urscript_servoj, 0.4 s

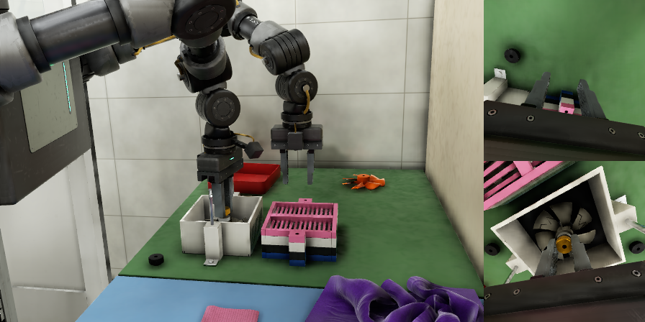R joints 110 -15 -117 97 -55 15 45, 422 72 67, 0 0 -100, -39 -92 0, 22. L joints 109 19 -126 88 -61 19 58, 582 207 82, 0 0 -100, 99 -17 0, 44. Torso joints 654. Base. Camera 500 -850 419, -4 96 -27, 100 3 -5
servoj([1.9180, -0.2543, -2.0475, 1.6930, -0.9682, 0.2669, 0.7813]) # right
rq_move(204) # right
servoj([1.9026, 0.3350, -2.2014, 1.5375, -1.0610, 0.3279, 1.0153]) # left
rq_move(153) # left
set_torso([0.654])
set_base([0.000, 0.000, 0.0000])

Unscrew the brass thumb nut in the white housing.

servoj([1.9496, -0.2666, -2.0862, 1.7038, -0.9122, 0.2853, -0.1707]) # right
rq_move(255) # right
servoj([1.9021, 0.3359, -2.2011, 1.5406, -1.0603, 0.3250, 1.0175]) # left
